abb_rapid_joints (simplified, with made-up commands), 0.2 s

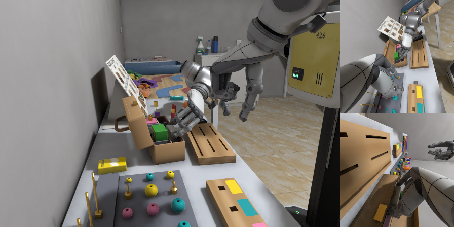R joints 49 38 -48 115 -144 50 147, 593 40 72, 80 10 -59, -8 100 5, 44, tips 12 9 134, 16 92 135, 7 47 79, -11 43 70. L joints 113 97 -108 132 115 -41 -14, 504 288 204, 0 0 -100, -50 87 0, 13, tips 15 -30 134, 16 -71 136, 7 -47 79, -11 -43 71. Torso joints 628. Base. Camera 698 730 354, -13 -94 -31, -99 15 -3
T_ROB_R: MoveAbsJ [49.0,37.7,-48.1,115.5,-143.8,50.0,147.4], v10, fine, tool0;
T_ROB_R: g_MoveTo 44.2;
T_ROB_R: Set_thumb [11.8,9.2,133.8];
T_ROB_R: Set_index [15.8,92.4,135.3];
T_ROB_R: Set_middle [6.5,46.7,79.3];
T_ROB_R: Set_ring [-10.7,43.3,70.4];
T_ROB_L: MoveAbsJ [112.6,97.3,-107.5,132.5,114.8,-41.2,-13.8], v10, fine, tool0;
T_ROB_L: g_MoveTo 13.0;
T_ROB_L: Set_thumb [15.2,-30.0,134.1];
T_ROB_L: Set_index [16.3,-71.1,135.5];
T_ROB_L: Set_middle [7.1,-47.1,79.5];
T_ROB_L: Set_ring [-10.7,-43.2,71.1];
Set_torso [627.7];
Set_base [0.0,0.0,0.0];

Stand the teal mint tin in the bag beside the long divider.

T_ROB_R: MoveAbsJ [50.6,37.9,-46.6,116.3,-141.8,52.2,147.4], v100, fine, tool0;
T_ROB_R: g_MoveTo 43.3;
T_ROB_R: Set_thumb [11.8,10.1,133.8];
T_ROB_R: Set_index [15.8,90.4,135.3];
T_ROB_R: Set_middle [6.5,46.7,79.5];
T_ROB_R: Set_ring [-10.7,43.3,70.6];
T_ROB_L: Set_thumb [14.9,-29.6,134.1];
T_ROB_L: Set_index [16.0,-71.6,135.4];
T_ROB_L: Set_middle [7.1,-47.2,79.7];
T_ROB_L: Set_ring [-11.3,-43.1,71.1];
